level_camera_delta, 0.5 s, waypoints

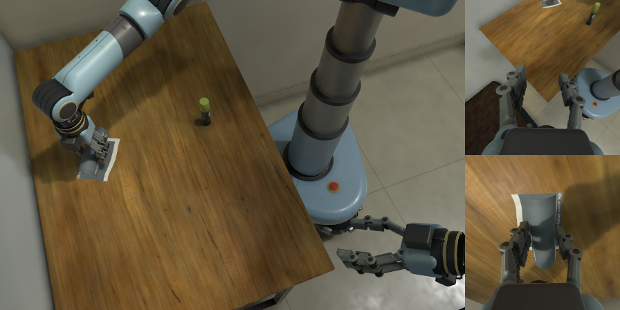R -348 892 464, 1 100 1, -99 0 12, 44. L 205 691 189, -75 60 28, 41 9 91, 56. Camera 1670, 0 89 46, 100 0 0

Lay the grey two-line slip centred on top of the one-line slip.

R499513500500500500500 L501514499500500500500
